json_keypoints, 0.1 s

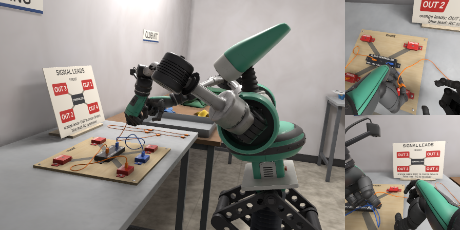R 504 -55 126, 29 61 -74, 96 -22 19, 37, tips 15 11 113, 15 83 114, 6 43 75, -10 40 66, -22 39 59. L 499 15 113, -25 -54 -80, -63 -53 56, 0, tips 18 -37 106, 19 -56 108, 6 -45 62, -10 -42 56, -22 -42 51. Base. Camera 46 1324 419, 24 -95 -19, -96 -26 8
{"right": {"points": [469.4, -128.8, 214.2, 476.4, -49.0, 120.4, 531.0, -61.6, 131.1], "thumb": [15.0, 10.9, 113.3], "index": [15.1, 82.8, 114.1], "middle": [6.4, 43.2, 74.6], "ring": [-10.1, 40.2, 65.8], "little": [-21.7, 38.9, 59.2]}, "left": {"points": [528.5, 80.8, 209.2, 492.3, 10.1, 118.7, 504.9, 20.8, 107.5], "thumb": [18.2, -37.5, 106.1], "index": [18.5, -56.2, 107.8], "middle": [6.5, -44.9, 62.5], "ring": [-10.0, -42.2, 56.2], "little": [-21.9, -42.0, 50.9]}, "base": [0.0, 0.0, 0.000]}

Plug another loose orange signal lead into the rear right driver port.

{"right": {"points": [482.3, -131.9, 210.4, 479.5, -57.5, 112.0, 535.6, -61.2, 124.4], "thumb": [14.9, 10.4, 112.9], "index": [15.1, 83.2, 114.0], "middle": [6.4, 43.2, 74.2], "ring": [-10.2, 40.9, 64.9], "little": [-21.2, 39.4, 58.9]}, "left": {"points": [514.2, 71.5, 209.2, 478.3, 11.9, 111.0, 493.1, 21.7, 101.7], "thumb": [21.2, -58.5, 91.1], "index": [23.6, -36.2, 93.2], "middle": [6.5, -44.9, 62.4], "ring": [-10.5, -41.7, 56.7], "little": [-21.5, -42.1, 51.0]}}
